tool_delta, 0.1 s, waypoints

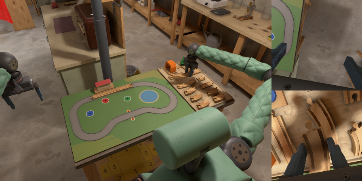R 384 871 1120, 0 100 0, 40 0 -91, 39. L -504 602 582, 0 100 0, -91 0 -42, 110. Base. Camera 965, -1 68 73, 100 2 0

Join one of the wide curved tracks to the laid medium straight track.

R448477482500500554485 L500500500500500501500 B500500500
